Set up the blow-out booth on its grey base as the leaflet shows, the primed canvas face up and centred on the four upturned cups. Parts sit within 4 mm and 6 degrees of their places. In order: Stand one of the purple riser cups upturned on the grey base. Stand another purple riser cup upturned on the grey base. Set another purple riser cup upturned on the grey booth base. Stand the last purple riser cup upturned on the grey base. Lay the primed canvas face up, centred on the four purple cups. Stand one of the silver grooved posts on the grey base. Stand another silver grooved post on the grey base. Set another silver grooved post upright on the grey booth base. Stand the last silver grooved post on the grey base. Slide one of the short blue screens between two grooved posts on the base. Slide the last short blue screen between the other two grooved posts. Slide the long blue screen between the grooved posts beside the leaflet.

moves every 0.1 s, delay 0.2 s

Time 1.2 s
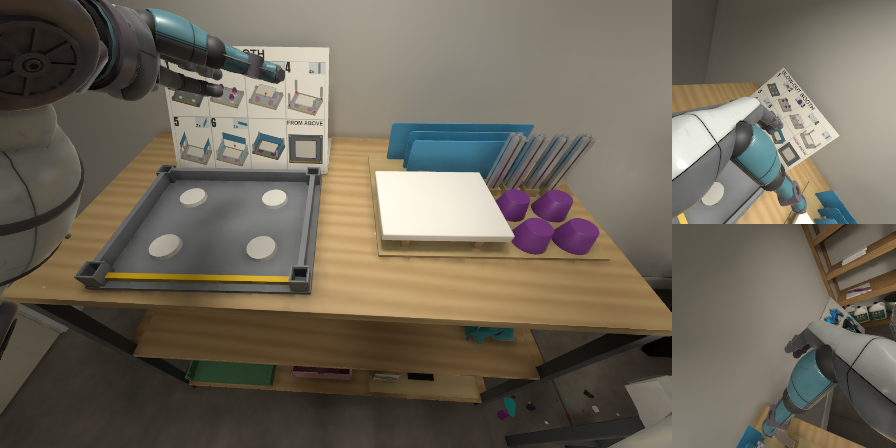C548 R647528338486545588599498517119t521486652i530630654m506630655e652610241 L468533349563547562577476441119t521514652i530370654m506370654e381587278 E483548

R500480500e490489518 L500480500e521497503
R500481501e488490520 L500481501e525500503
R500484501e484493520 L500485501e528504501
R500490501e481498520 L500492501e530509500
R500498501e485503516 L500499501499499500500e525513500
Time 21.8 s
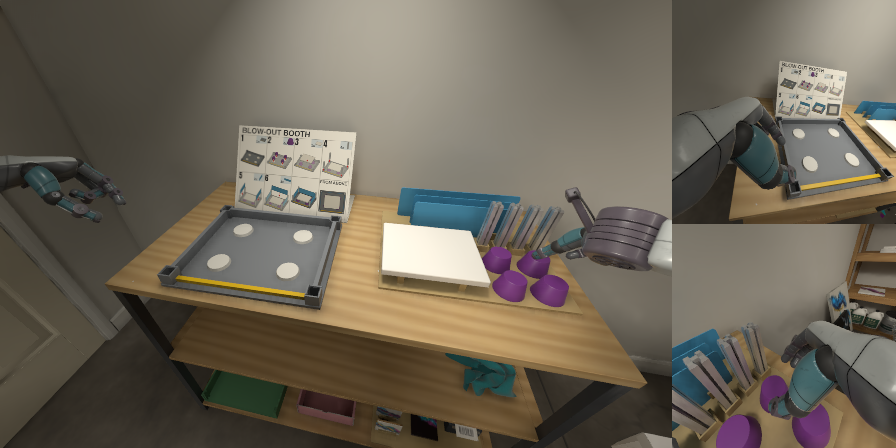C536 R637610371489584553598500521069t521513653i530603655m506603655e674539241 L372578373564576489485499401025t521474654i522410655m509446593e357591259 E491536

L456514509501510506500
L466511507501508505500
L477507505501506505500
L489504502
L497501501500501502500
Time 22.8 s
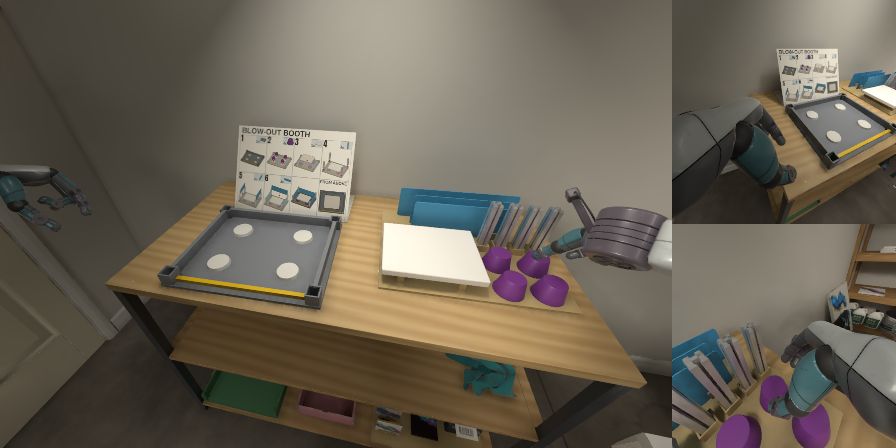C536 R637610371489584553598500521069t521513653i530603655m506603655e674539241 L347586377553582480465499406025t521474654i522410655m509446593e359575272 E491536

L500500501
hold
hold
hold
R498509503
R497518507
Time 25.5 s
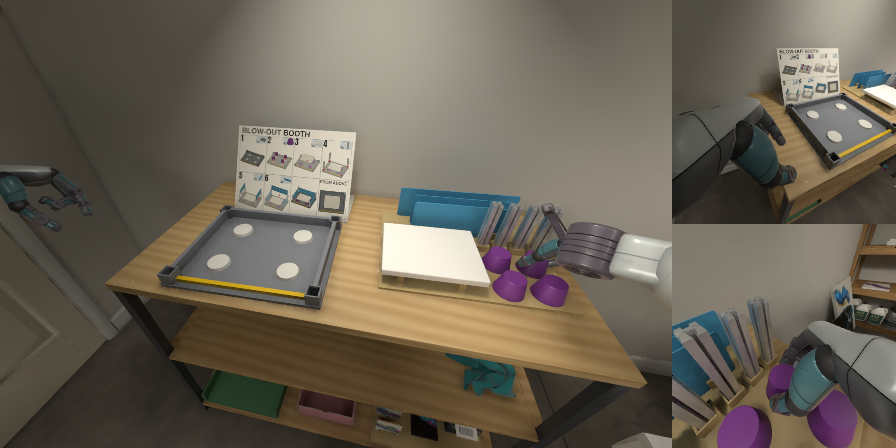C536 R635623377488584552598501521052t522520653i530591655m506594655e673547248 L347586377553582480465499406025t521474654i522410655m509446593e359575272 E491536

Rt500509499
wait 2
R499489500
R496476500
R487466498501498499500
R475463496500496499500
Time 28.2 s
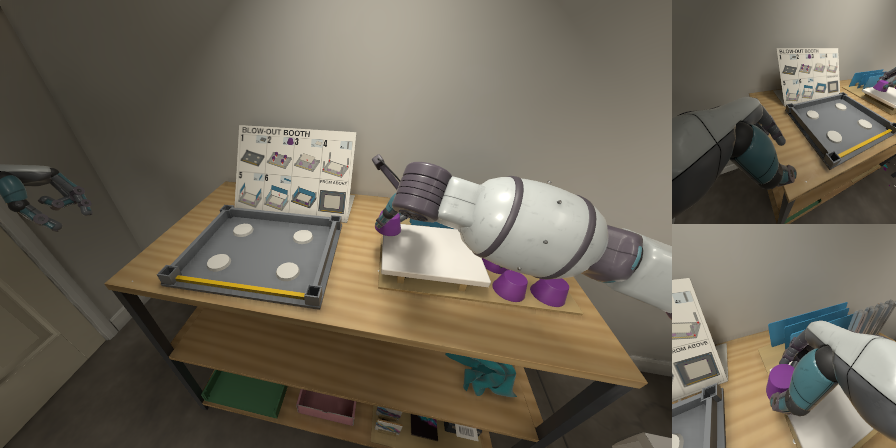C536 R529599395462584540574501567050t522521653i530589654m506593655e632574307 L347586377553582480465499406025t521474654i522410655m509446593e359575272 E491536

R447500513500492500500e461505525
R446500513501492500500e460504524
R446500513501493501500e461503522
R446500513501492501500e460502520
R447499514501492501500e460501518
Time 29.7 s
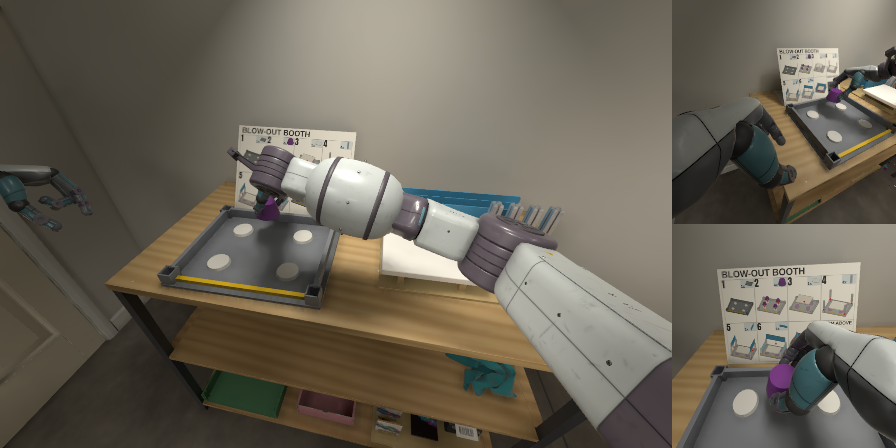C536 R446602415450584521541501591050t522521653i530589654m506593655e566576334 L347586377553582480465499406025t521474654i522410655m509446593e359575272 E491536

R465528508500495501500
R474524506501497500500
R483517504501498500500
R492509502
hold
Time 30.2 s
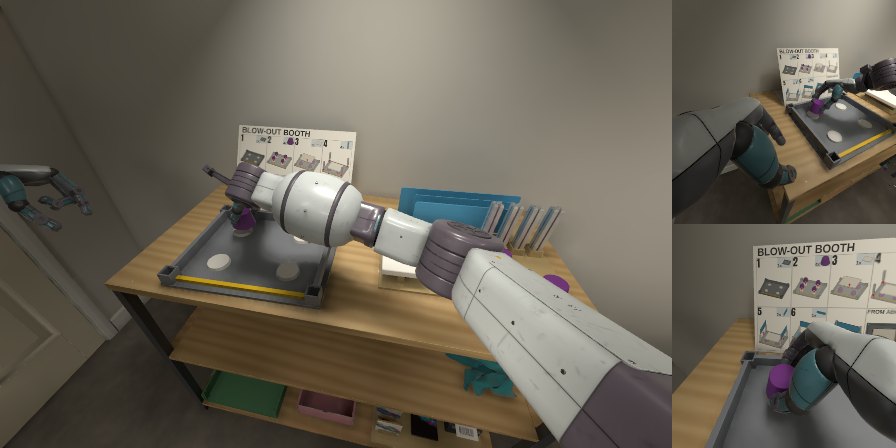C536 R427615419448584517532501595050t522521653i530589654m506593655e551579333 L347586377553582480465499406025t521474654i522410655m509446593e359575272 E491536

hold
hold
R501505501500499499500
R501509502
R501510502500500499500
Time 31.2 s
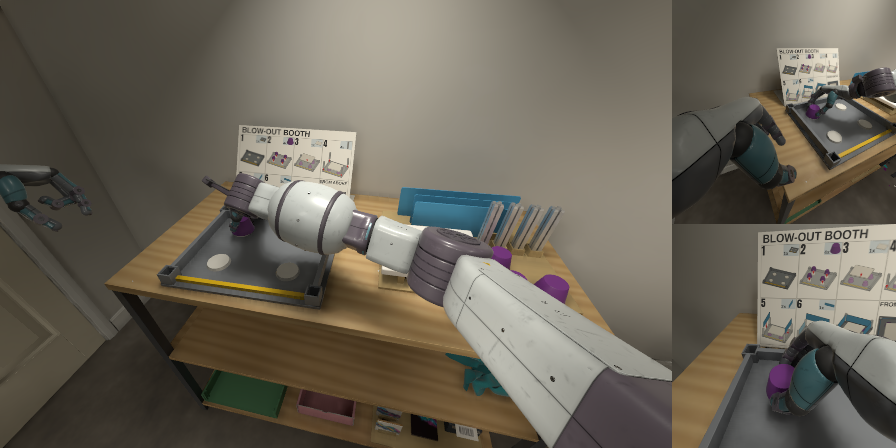C536 R427621419449584516531500595050t522521653i530589654m506593655e550582332 L347586377553582480465499406025t521474654i522410655m509446593e359575272 E491536

hold
Rt500508499i500496499m500497499
Rt500503500i500499500m500499500
Rt500499500i500501500m500501500
hold
Ri500501500m500501500
Rt500499500i500501500m500501500
Rt500497500i500503500m500503500
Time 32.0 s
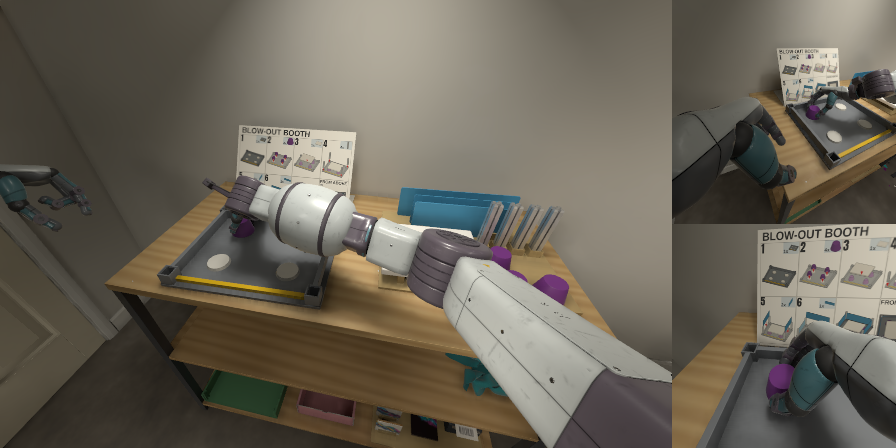C536 R427621419449584517531500595055t522518653i530591655m506594655e550582332 L347586377553582480465499406025t521474654i522410655m509446593e359575272 E491536

Rt500494500i500509500m500507500
Rt499491500i500512500m500509500
Rt499495500
Rt500499500
R500500500m500503500
R501498500e502495502
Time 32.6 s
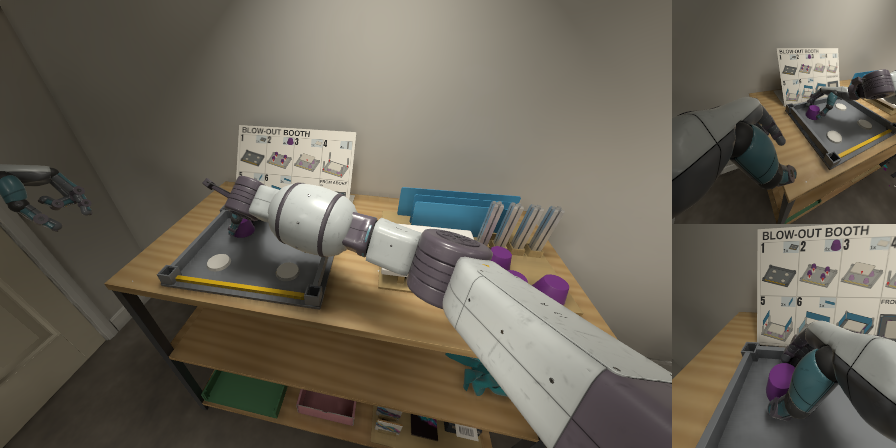C536 R427621419449584517531500595073t521510653i530604655m506602655e550582332 L347586377553582480465499406025t521474654i522410655m509446593e359575272 E491536

R504490499500499499500t500501500m500503500
R510479497
R518470494500501499500m500501500
R527468492500502500500t500501500i500499500m500498500e527488504
R537471490499504500500t500502500i500498500m500499500e535488503
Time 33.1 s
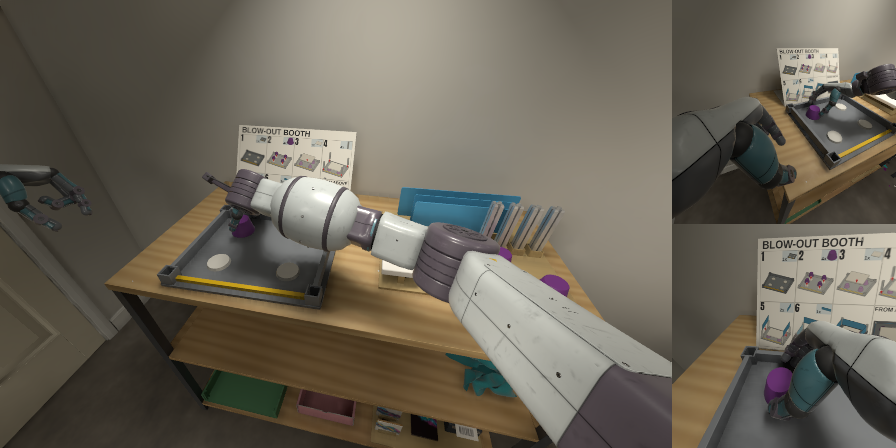C536 R431614418450585517531500595073t522511653i530604655m506605654e555579333 L347586377553582480465499406025t521474654i522410655m509446593e359575272 E491536

R546476489499505500500t500506500i500496500m500498500e541492500
R550481488499506500500t499500500i500499500m500499500e544496497
R552484488500506500500t500499500e544497495
R552488487499506499500t500498500e544498493
R553491486499507499500e544499491
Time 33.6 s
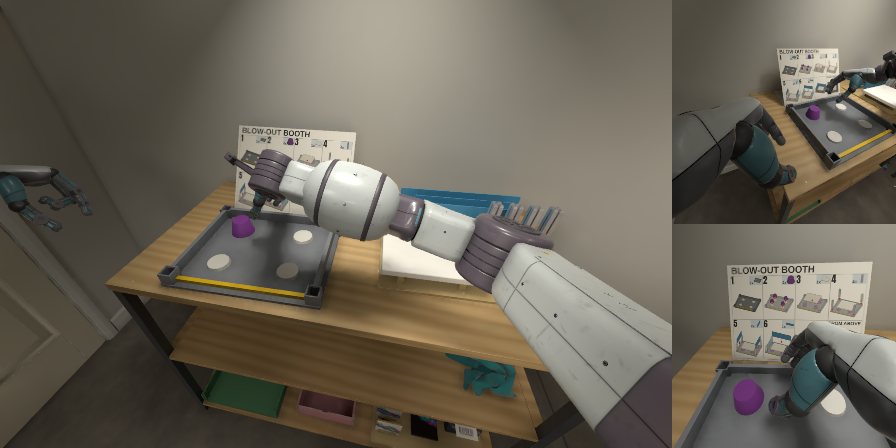C536 R454602412451584522540500592069t521513653i530602655m506603655e576576332 L347586377553582480465499406025t521474654i522410655m509446593e359575272 E491536

R553495485499507500500e544500488
R554498485499507500500e545500486
R554499485499507499500e544500484
R554501485499507499500e544500482
R554501485499506500500e543499480
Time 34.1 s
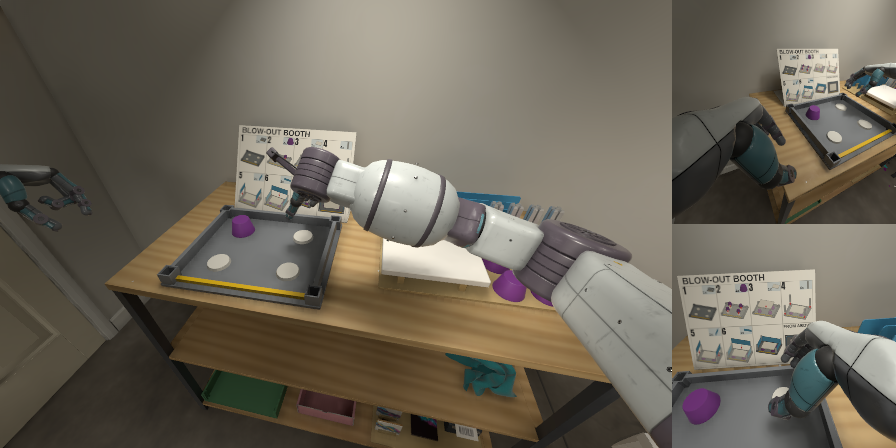C536 R485599404455584528553500585069t521513653i530602655m506603655e600576326 L347586377553582480465499406025t521474654i522410655m509446593e359575272 E491536

R554501485499506500500e542498479
R554501485499507499500e541496478
R554500485499507499500e540495476
R554500485499507500500e540494474
R554501484499507500500e540494472
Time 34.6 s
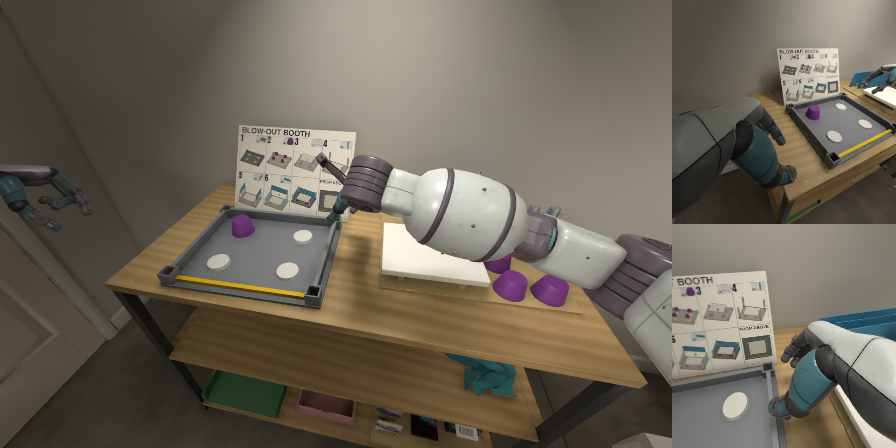C536 R511599397458585533561500579069t521513653i530602655m506603655e622574314 L347586377553582480465499406025t521474654i522410655m509446593e359575272 E491536

R553501484499507500500e540492470
R553500485500507500500e537490469
R554500485500507499500e537489467
R554501485499507499500e535488466
R553500485499506500500e534485464
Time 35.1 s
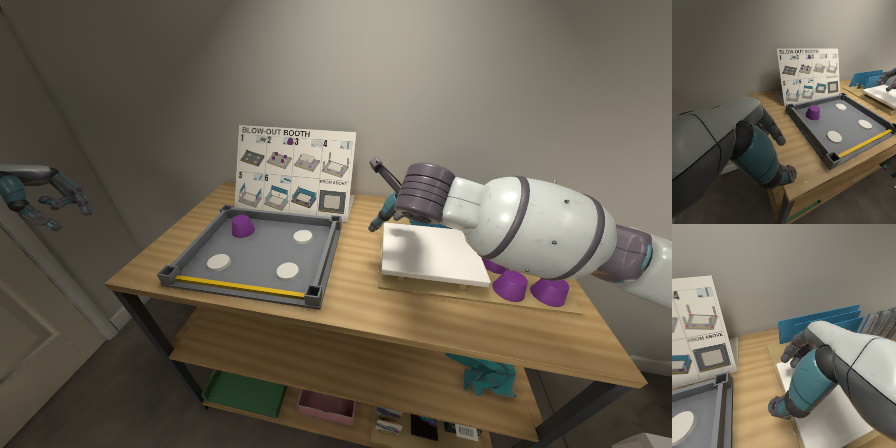C536 R539599389462584538571500570069t521513653i530602655m506603655e642570298 L347586377553582480465499406025t521474654i522410655m509446593e359575272 E491536

R553500485499506500500e533484462
R553500485500507500500e531483461
R553499485500507500500e529479460
R553500484499507500500
R553500485499507500500
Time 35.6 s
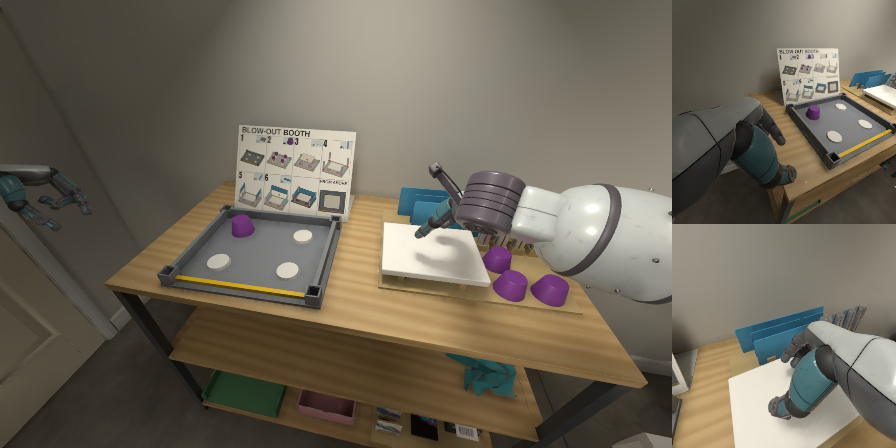C536 R568598381467584542579501561069t521513653i530602655m506603655e659561277 L347586377553582480465499406025t521474654i522410655m509446593e359575272 E491536

R553501486500507499500
R552503488500507499500
R551507491500507500500
R549512495499507500500
R545517499499506500500
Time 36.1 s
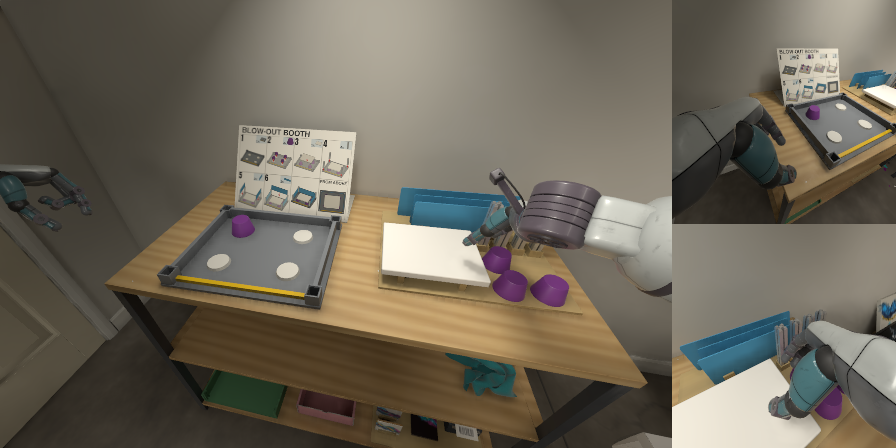C536 R595600374473584546586500551069t521513653i530602655m506603655e670550256 L347586377553582480465499406025t521474654i522410655m509446593e359575272 E491536

R540520502500506500500
R531518503500505500500
R521513504500504499500
R510507503
R503503501
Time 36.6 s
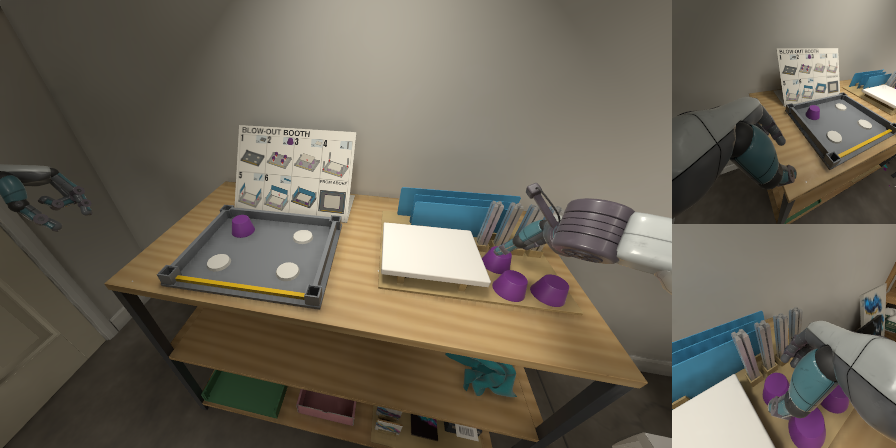C536 R614609375477585548591501542069t521513653i530602655m506603655e673545248 L347586377553582480465499406025t521474654i522410655m509446593e359575272 E491536

hold
hold
R498508504
R496518507500500501500
R494525510
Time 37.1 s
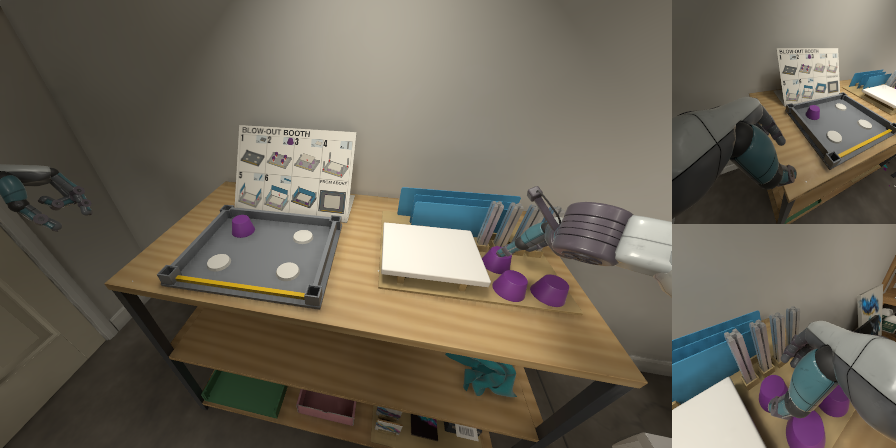C536 R615610376478585548591500542069t521513653i530602655m506603655e672546249 L347586377553582480465499406025t521474654i522410655m509446593e359575272 E491536

R494525510
R495521509501499500500
R496514507
R498507504
hold
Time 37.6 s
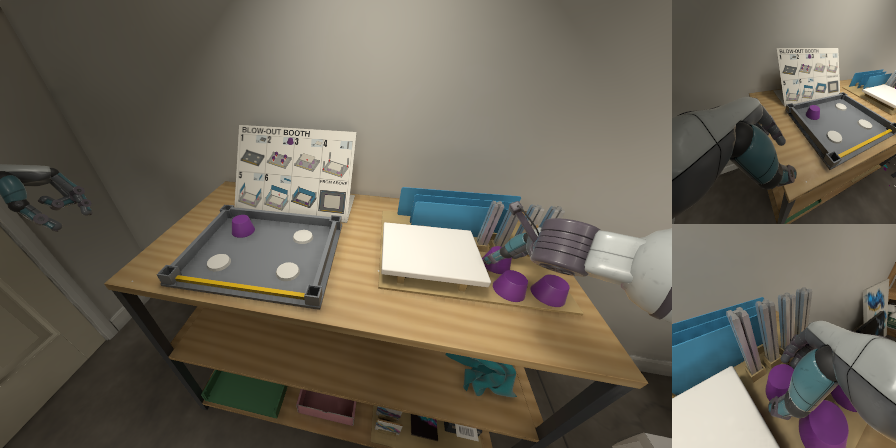C536 R612622381476584548591501542069t521513653i530602655m506603655e670552254 L347586377553582480465499406025t521474654i522410655m509446593e359575272 E491536

R500500500
Rt500501500i500498500m500498500
Rt500505500i500495500m500495500
Rm500495500
Rt500504500i500495500m500495500
Rt500504500i500495500m500495500
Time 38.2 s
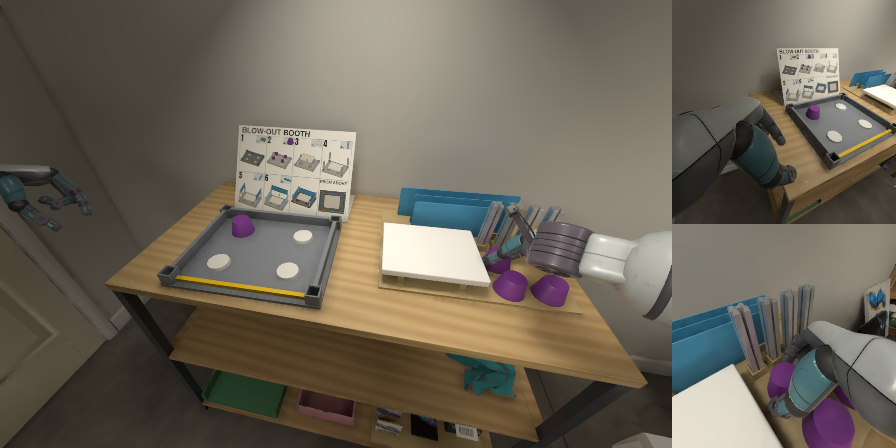C536 R612622381476584548591501542062t521517654i530598655m506599655e670553255 L347586377553582480465499406025t521474654i522410655m509446593e359575272 E491536

Rt500504500i500495500m500495500
Rt500499500i500495500m500499500
Ri500495500
Rt500501500i499500500m500499500
Rt500507499i500499499m500498499
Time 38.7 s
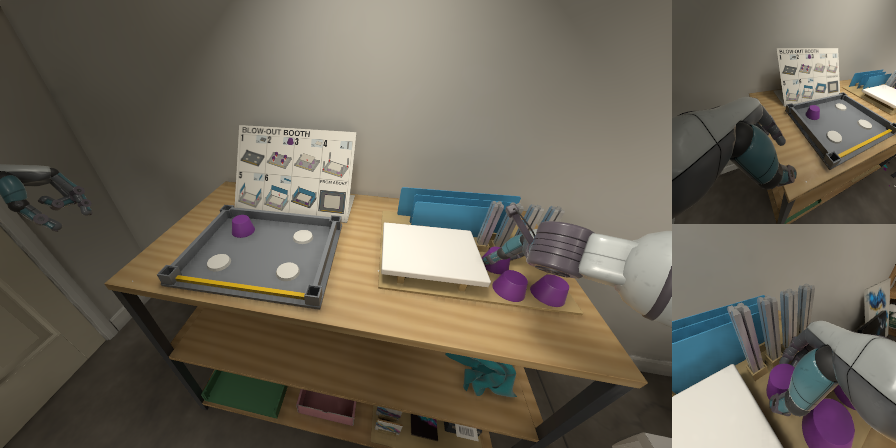C536 R612622381476584548591501542056t521517654i530591655m506595655e670553255 L347586377553582480465499406025t521474654i522410655m509446593e359575272 E491536

Rt500511499i500497499m500497499
Rt500511499i500495499m500496499
hold
Ri500494499m500495499
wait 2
R500488499
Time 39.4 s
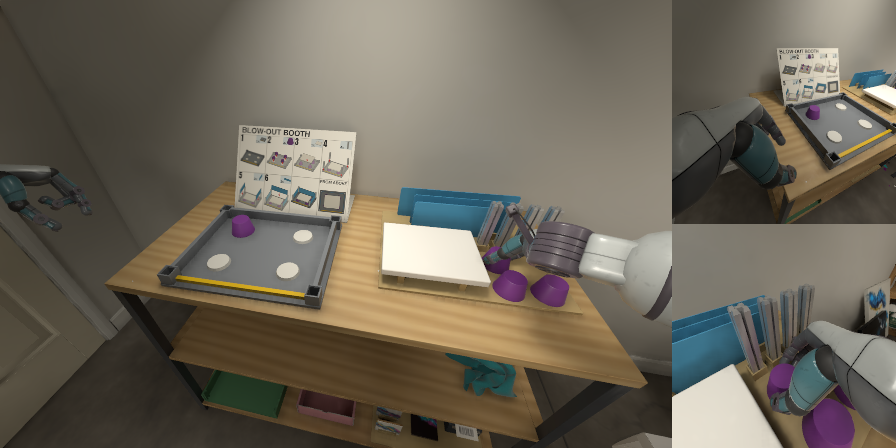C536 R612622381476584548591501542051t521521653i530591654m506594654e670553255 L347586377553582480465499406025t521474654i522410655m509446593e359575272 E491536

R498475499
R490464497499500500500
R479461494499498500500e500492503
R468461494500496500500
R460466497500495500500
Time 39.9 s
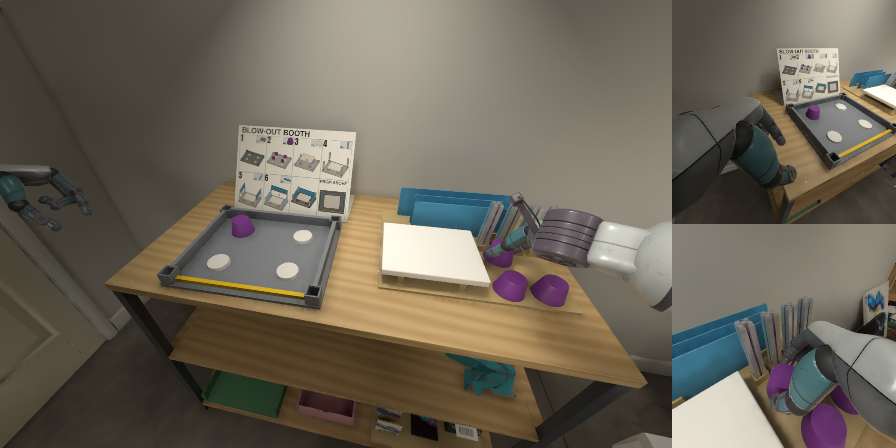C536 R609611380476585548590501543051t521521653i530590654m506594654e670550255 L347586377553582480465499406025t521474654i522410655m509446593e359575272 E491536

R452480504499494500500
R448490511500493500500
R446498514500492500500e481519539
R446500515500492500500
R446499515500492500500
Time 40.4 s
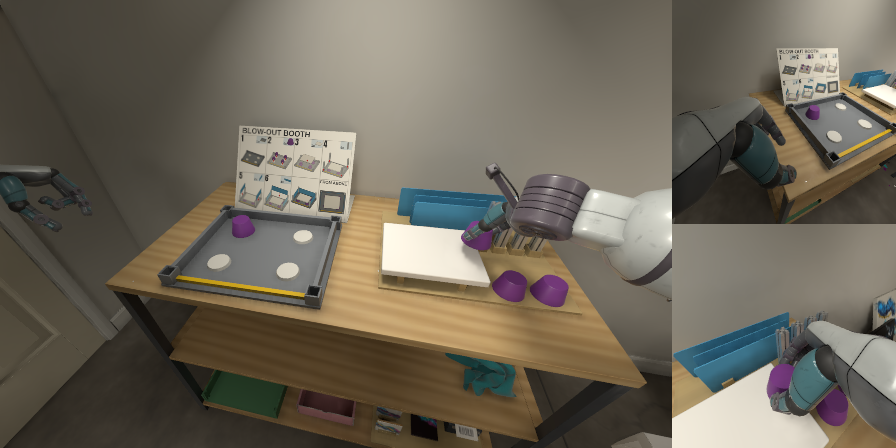C536 R586599381472585545585501552051t521521653i530590654m506593654e664557269 L347586377553582480465499406025t521474654i522410655m509446593e359575272 E491536

R446500515500493501500
R446500515501493501500
R447500515501493500500e471515536
R447500515501492500500e469512535
R446500515501492500500e467511534
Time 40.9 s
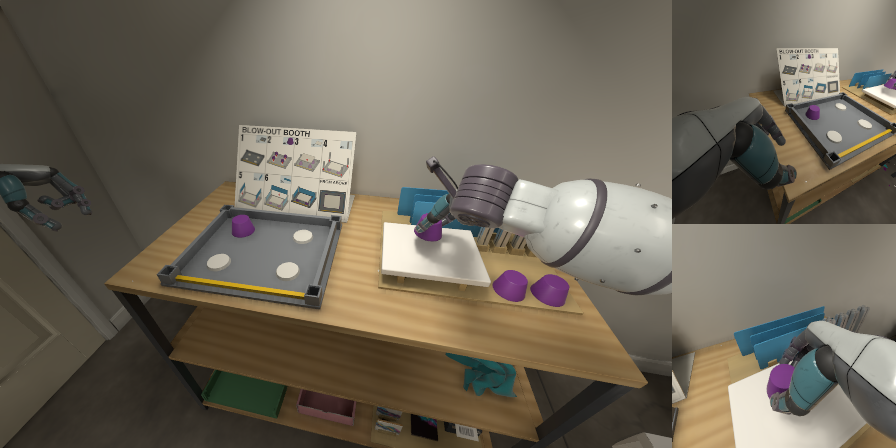C536 R557599389465584541578501563051t521521653i530590654m506593654e650567290 L347586377553582480465499406025t521474654i522410655m509446593e359575272 E491536

R446501514500492500500e465512533
R446499515500493501500e464510532
R447500515500493501500e464509530
R447500515501493500500e463508528
R447499515501492500500e462508526
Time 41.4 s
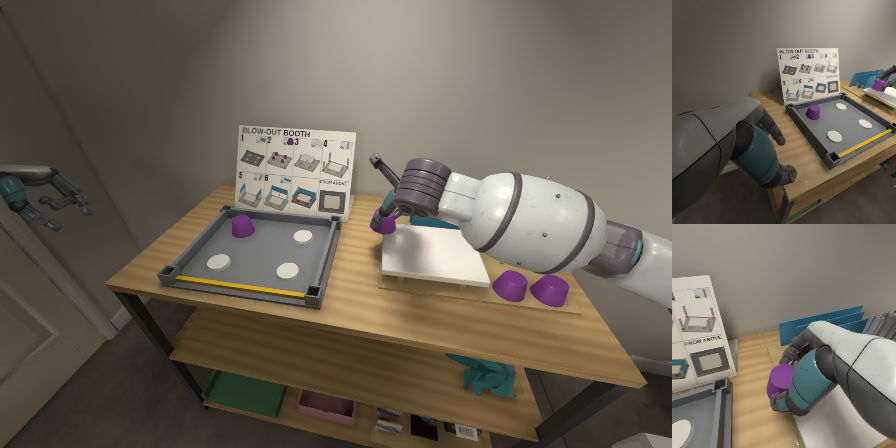C536 R528599397460584536568501573051t521521653i530590654m506593654e631572308 L347586377553582480465499406025t521474654i522410655m509446593e359575272 E491536

R446500514501492501500e461505525
R447503514501493501500e462505523
R449506514501493500500e461505521
R452512513501493500500e462508517
R455519512501494501500e465510513
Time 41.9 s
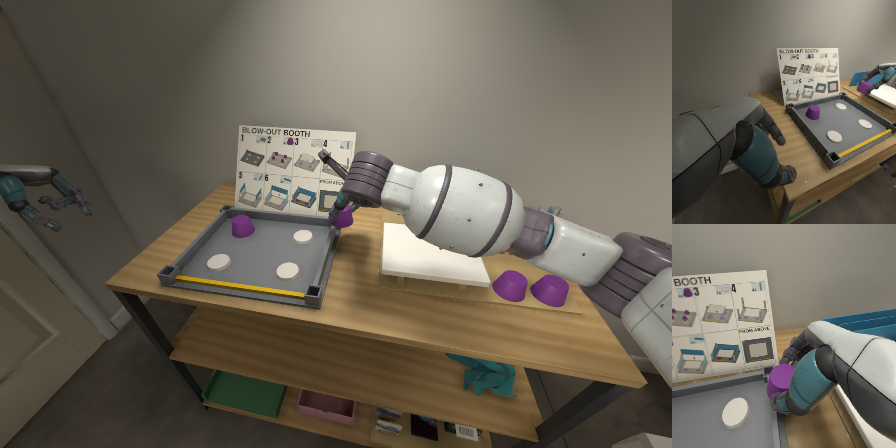C536 R500599404455584530557501582051t521521653i530590654m506593654e611575321 L347586377553582480465499406025t521474654i522410655m509446593e359575272 E491536

R461527510500495501500e471513508
R468530508500496501500e475514505
R477528505501497500500
R485521503501498500500
R494511502
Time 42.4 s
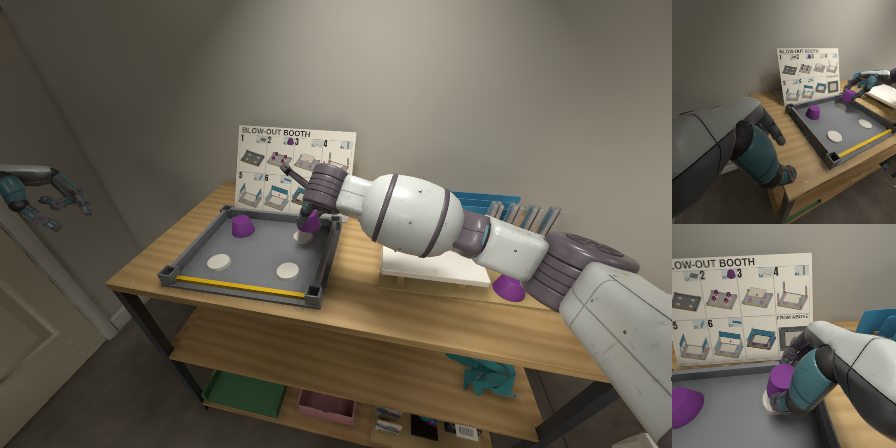C536 R478613410453584525549501587051t521521653i530590654m506593654e595581325 L347586377553582480465499406025t521474654i522410655m509446593e359575272 E491536

hold
hold
hold
R501505500500499500500
R501510501499499499500
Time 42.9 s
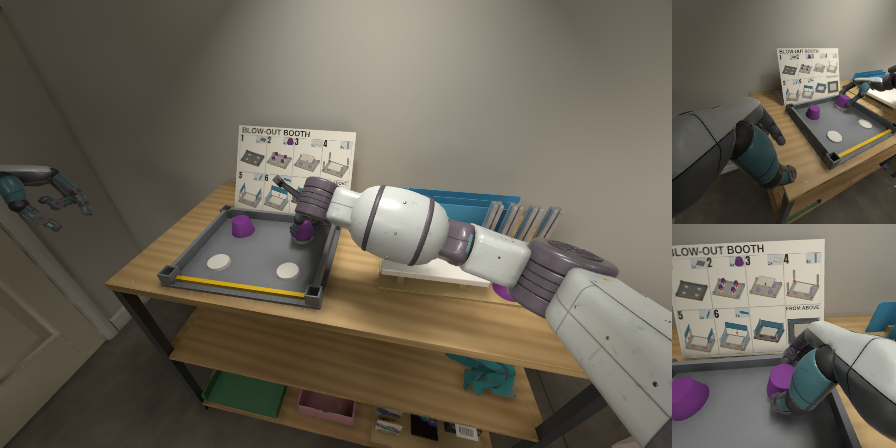C536 R476615410452584525548501588051t521521653i530590654m506593654e594583325 L347586377553582480465499406025t521474654i522410655m509446593e359575272 E491536

R500511501
R499509501500500499500
R500508500
R501507500
R501505500
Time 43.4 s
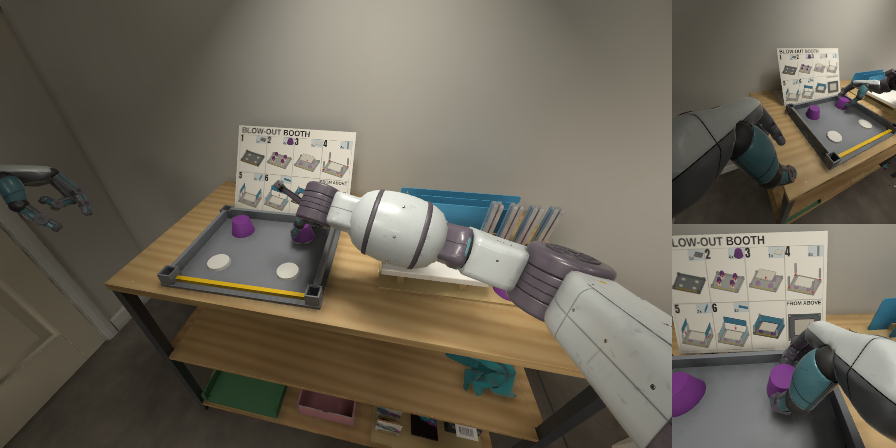C536 R476620410453585524547501588051t521521653i530590654m506593654e593585325 L347586377553582480465499406025t521474654i522410655m509446593e359575272 E491536

hold
hold
Rt500507499i500496500m500498500
Rt500502500i500499500m500499500
Rt500499500i500500499m500501500
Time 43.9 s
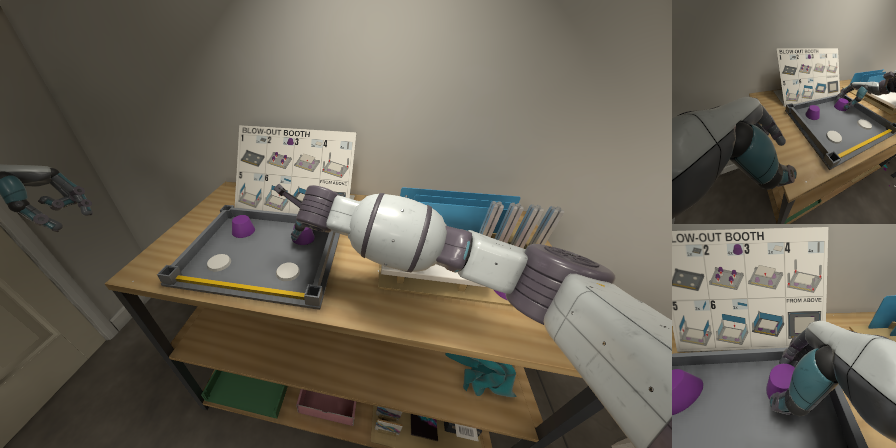C536 R476621410453585525547500588051t522520653i530591654m506594654e594586324 L347586377553582480465499406025t521474654i522410655m509446593e359575272 E491536

Ri500501500
Rt500499500i500501500m500501500
Ri500501500m500501500
Rt500497500i500503500m500503500
Rt499494500i500509500m500507500
Rt499491500i500511501m500508500
Rt499495500
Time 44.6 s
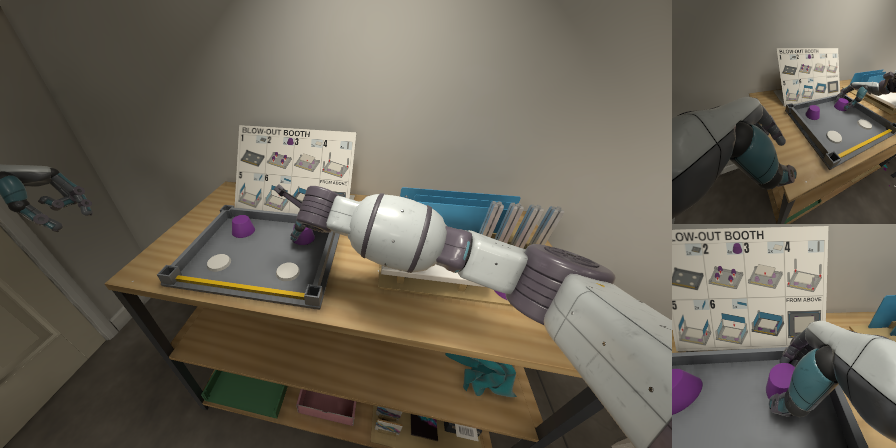C536 R476622410453585525547500588061t522516654i530596654m506598654e594586324 L347586377553582480465499406025t521474654i522410655m509446593e359575272 E491536

Rt500499500
hold
R500498500e502495502
R504489498
R509478496
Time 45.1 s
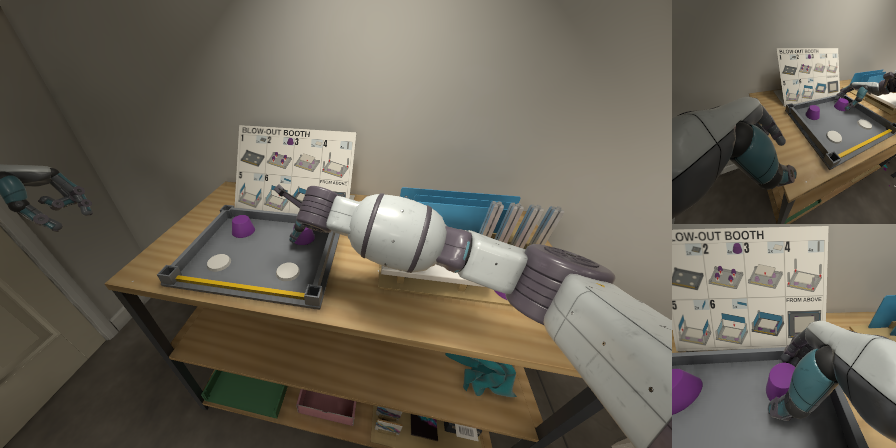C536 R476621410453585525547500588072t521511654i530604655m506604654e594585324 L347586377553582480465499406025t521474654i522410655m509446593e359575272 E491536

R517469492499501500500
R524467488499502500500t500502500i499499500m500499500e521484497
R534470486500504500500t500503500e529484493
R542474483500506499500t500506500i500497500m500498500e533487489
R547481481499507499500t500500499i500501500m501500500e537491485
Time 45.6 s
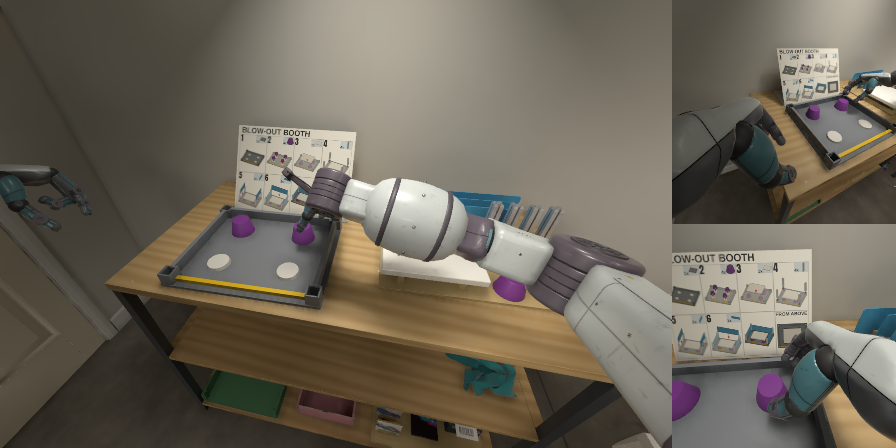C536 R489606405455585527551500586069t522514654i530603655m506603654e604578323 L347586377553582480465499406025t521474654i522410655m509446593e359575272 E491536

R549483480499507500500t500499500i500500499m501500500e538490483
R550489479499508500500m500501500e539492480
R550492478499508499500t500499500m499500500e538491478
R550497477499507499500e538493475
R551499477499507500500i500500501e537494472
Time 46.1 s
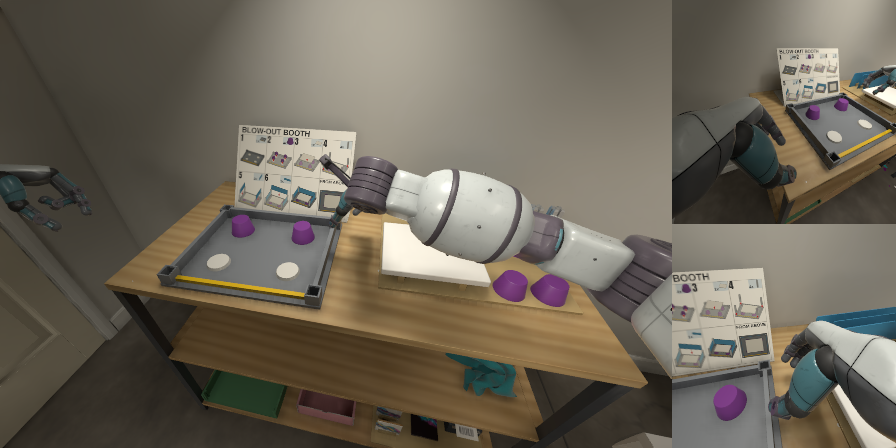C536 R512599395458585532562501579069t521514653i530603654m506603654e623574313 L347586377553582480465499406025t521474654i522410655m509446593e359575272 E491536

R551501477499508500500e537493470
R551500477499508499500e536490469 L500499500
R551501476499508499500e536489467
R551501476499508499500e536488465
R550500477499508500500e534485464
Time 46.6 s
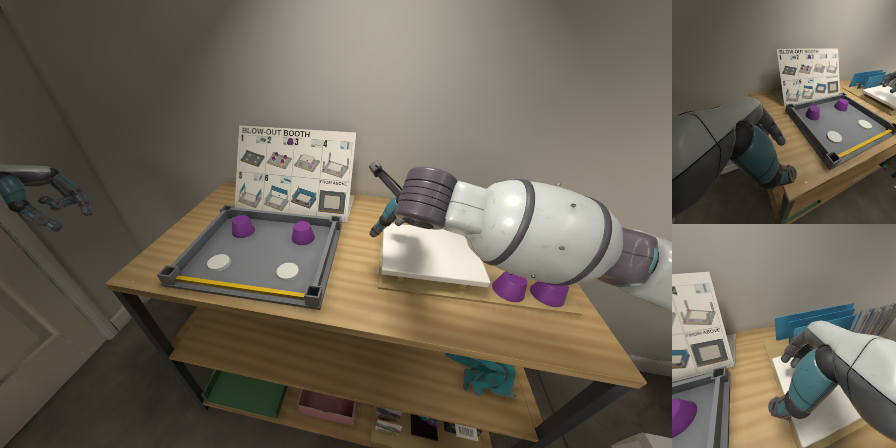C536 R539599383463585537572501569069t521513653i530603655m505603654e643570297 L347586377553582480465499406025t521474654i522410655m509446593e359575272 E491536

R550500477499507500500
R551500477499507499500
R551500477499508499500
R550501477499508500500
R550500477500508500500
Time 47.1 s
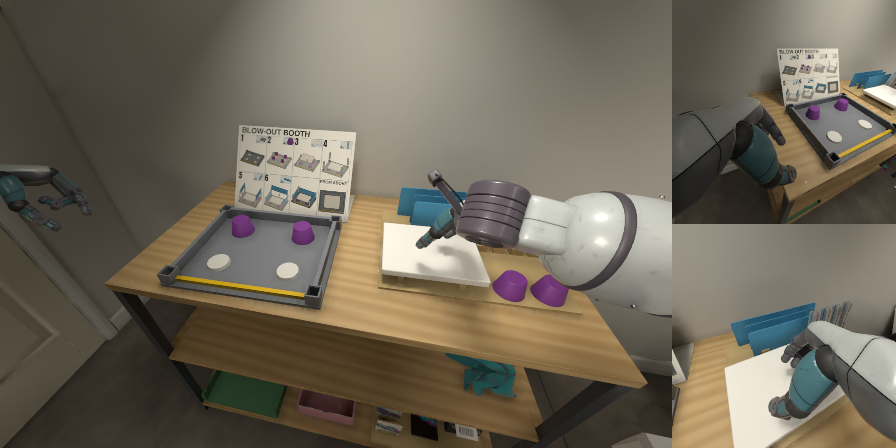C536 R569599370470586542582501557069t521513653i530603655m505603654e660561276 L347586377553582480465499406025t521474654i522410655m509446593e359575272 E491536

R550500477500508499500
R550500477499507499500
R550500477499507500500
R550499478499508500500
R549500478499508500500
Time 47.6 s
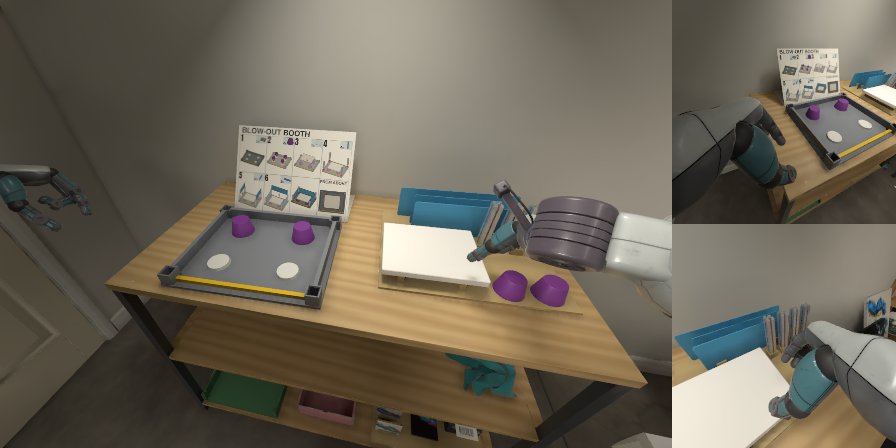C536 R593599359475586545588501547069t521513653i530603655m505603654e672546251 L347586377553582480465499406025t521474654i522410655m509446593e359575272 E491536

R549502479499508500500e508469455
R549506482500508500500e505474458
R548511487500508499500
R544517492499507499500
R540520497499507500500
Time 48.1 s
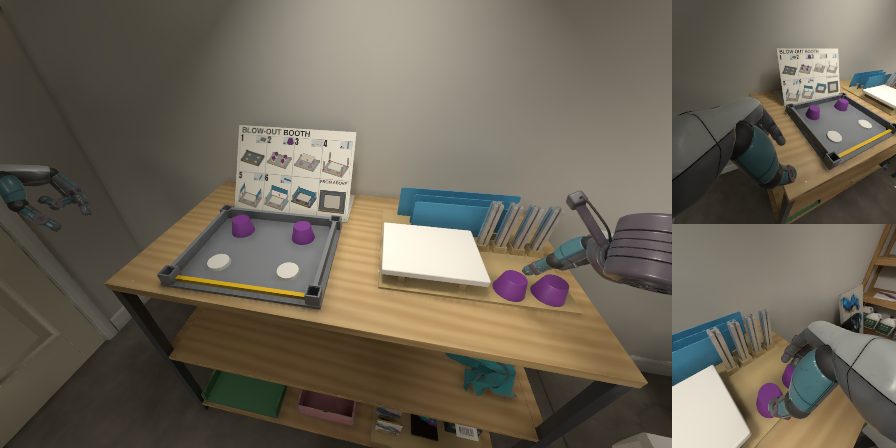C536 R619601349482586548594501533069t521513653i530603655m505603654e675531229 L347586377553582480465499406025t521474654i522410655m509446593e359575272 E491536

R531519500500506500500
R521515502500504499500
R509509501
hold
R500499500
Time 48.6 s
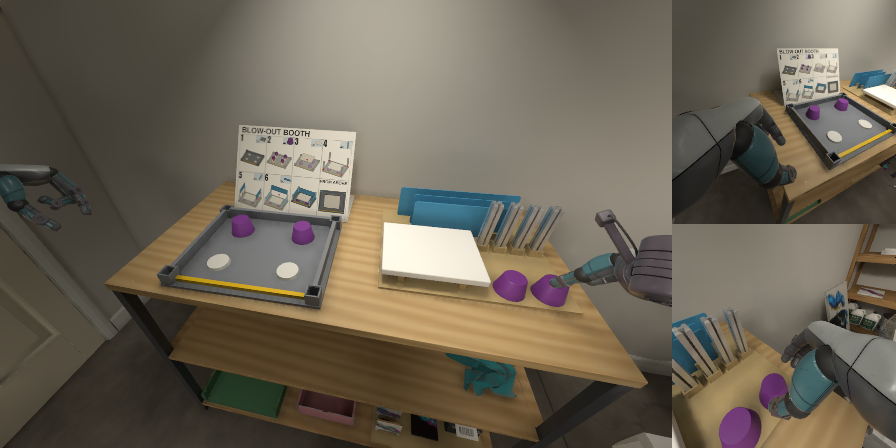C536 R633610349486586548597501526069t521513653i530603655m505603654e675528225 L347586377553582480465499406025t521474654i522410655m509446593e359575272 E491536

hold
hold
hold
R498509504
R497519508
R497525511501500500500
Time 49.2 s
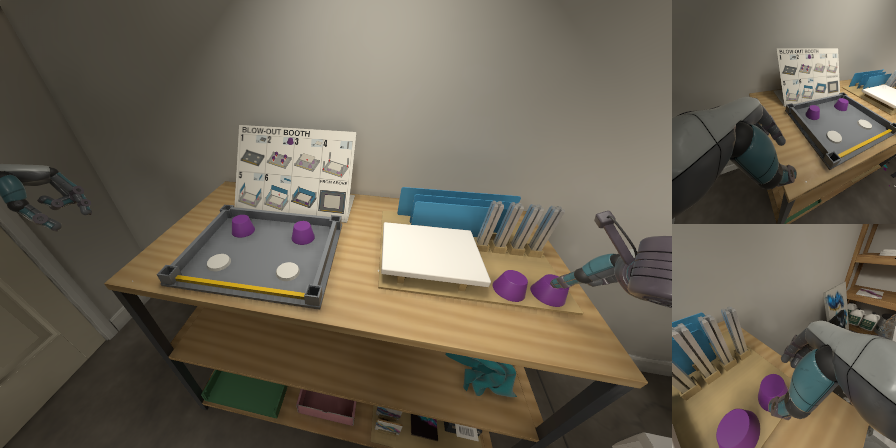C536 R633610349487586548597501525069t521513653i530603655m505603654e675528226 L347586377553582480465499406025t521474654i522410655m509446593e359575272 E491536

R497525511
R497521509
R497514508
R499507505
hold
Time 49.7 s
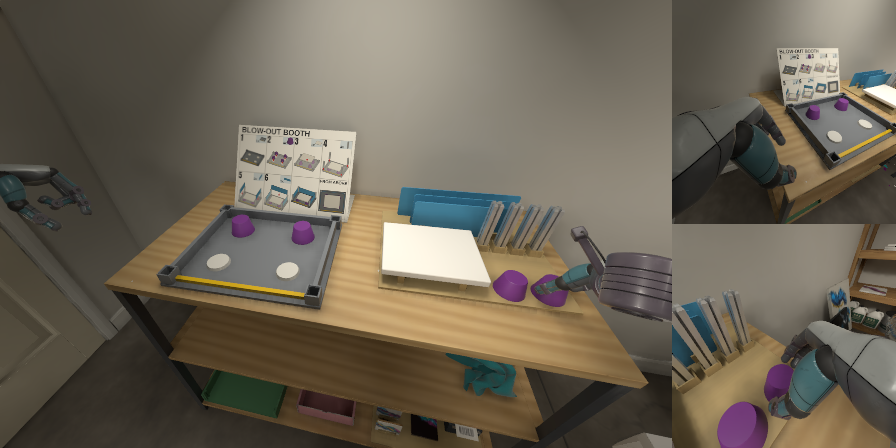C536 R631622354487586549597500525069t521513653i530603655m505603654e675535234 L347586377553582480465499406025t521474654i522410655m509446593e359575272 E491536

hold
Rt500502500i500499499m500498500
Rt500505500i500496499m500495500
Rt500505500i500495500
Rt500505500i500495500m500495500
Rt500504500i500495500m500495500
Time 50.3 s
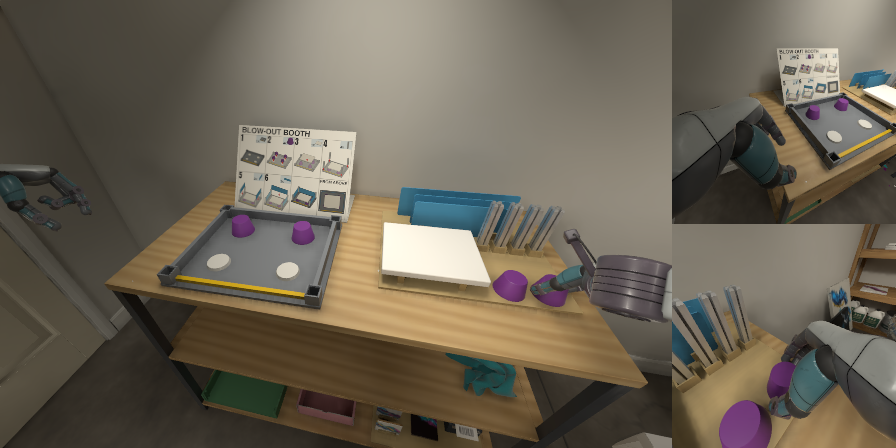C536 R631622355487586549597500525061t521517653i530599654m505599654e675536235 L347586377553582480465499406025t521474654i522410655m509446593e359575272 E491536

Rt500504500i500495500m500495500
Rt500499500i500495500m501500500
Ri500496500
Rt500501500i500501500m500499500
Rt500506500i500499500m500497500
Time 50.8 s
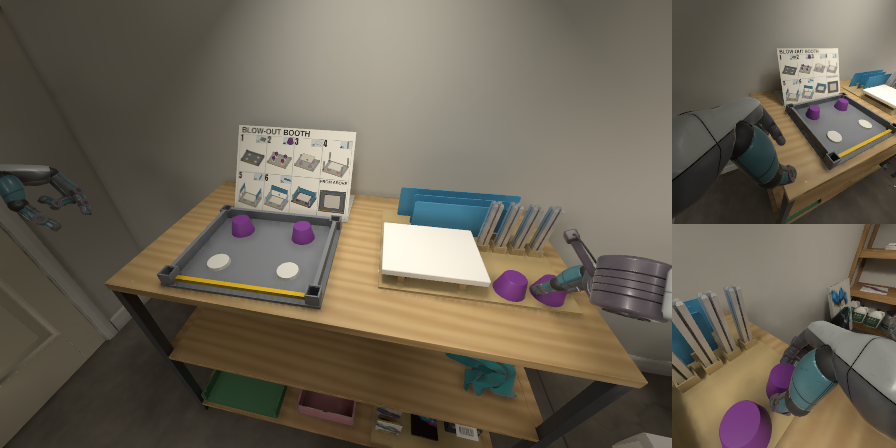C536 R631622355487586549597500525056t522518653i530592654m506596655e675536235 L347586377553582480465499406025t521474654i522410655m509446593e359575272 E491536

Rt500510499i500497499m500496499
Rt500510499i500495499
hold
Rt500509499i500494500m500495500
hold
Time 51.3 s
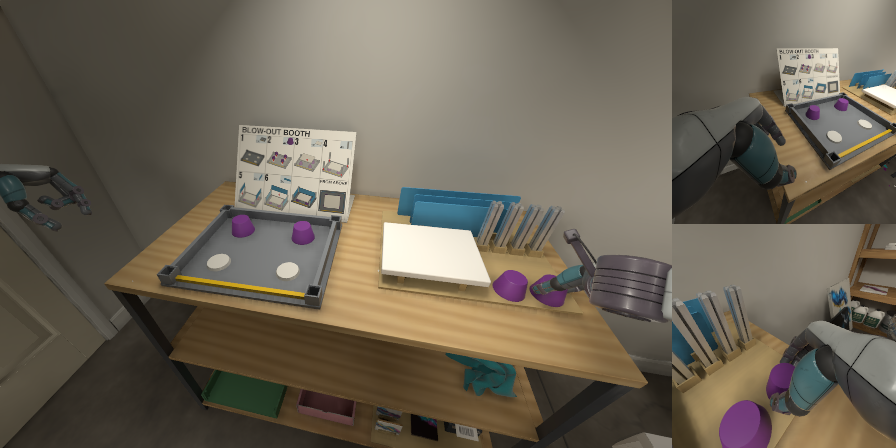C536 R631622355487586549597500525052t521521653i530592654m506595654e675536235 L347586377553582480465499406025t521474654i522410655m509446593e359575272 E491536

Rt501509499m500495499
hold
R500498500
R500488499
R497477498
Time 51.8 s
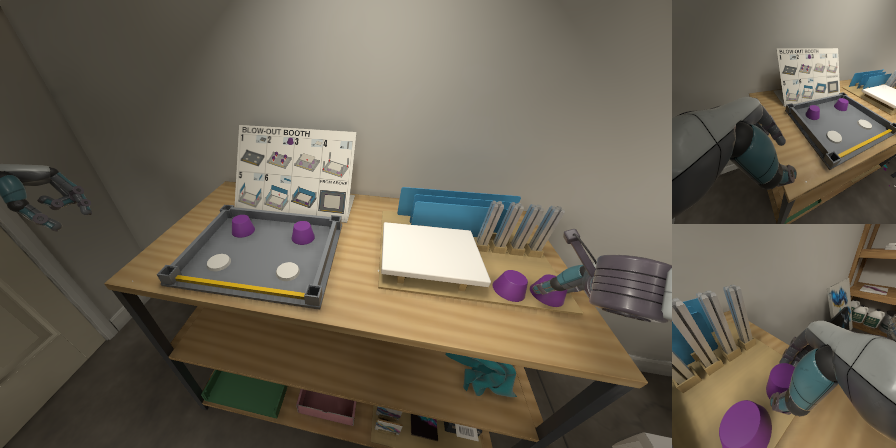C536 R631622355487586549597500525051t522521653i530591655m506593654e675535235 L347586377553582480465499406025t521474654i522410655m509446593e359575272 E491536

R487467496500499500500
R475463495500497501500
R465464494500495500500
R457469495500494500500
R451478498500493500500
